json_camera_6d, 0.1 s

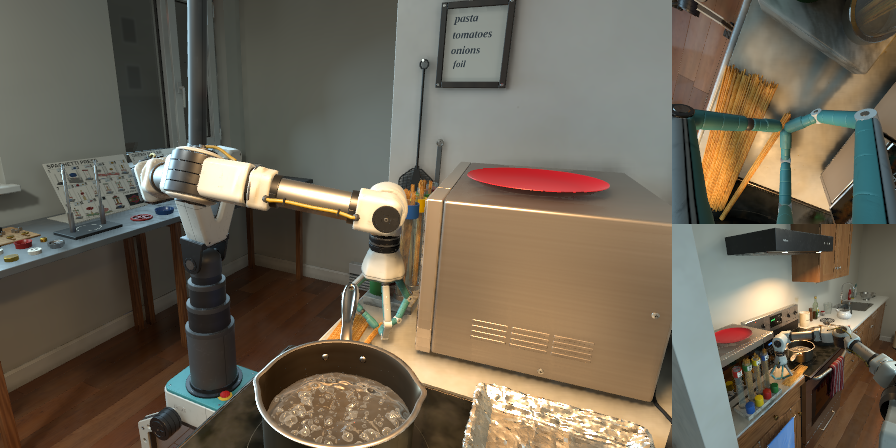R 90 241 885, -2 96 29, 89 15 -43, 2, tips 0 -9 163, 4 5 167, -4 5 167. Base. Camera 1384, 2 -96 -29
{"arm": {"position": [0.090, 0.241, 0.885], "rotation": [0.456, -0.252, 0.854, 0.890, 0.146, -0.432], "gripper": 0.002, "thumb": [0.000, -0.009, 0.163], "index": [0.004, 0.005, 0.167], "middle": [-0.004, 0.005, 0.167]}, "base": [0.000, 0.000, 0.000]}

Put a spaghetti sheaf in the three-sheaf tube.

{"arm": {"position": [0.090, 0.242, 0.885], "rotation": [0.456, -0.252, 0.854, 0.890, 0.146, -0.432], "gripper": 0.000, "thumb": [0.000, -0.001, 0.160], "index": [-0.007, -0.004, 0.157], "middle": [0.008, -0.004, 0.157]}, "base": [0.000, 0.000, 0.000]}
